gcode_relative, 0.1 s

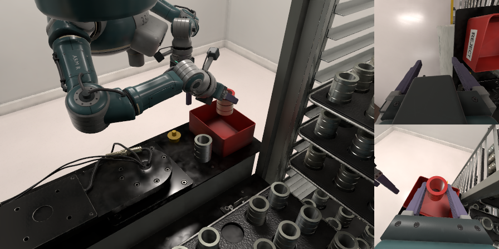R 395 -97 235, 38 68 -63, 88 -48 1, 49. L 242 12 153, 0 -11 -99, 70 -71 7, 80. Camera 405 -830 701, -13 78 -62, 99 17 0

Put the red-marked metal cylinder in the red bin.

T1 G91 G1 X0.9 Y0.9 Z-1.8 A0.0 B0.0 C0.0 S39.1
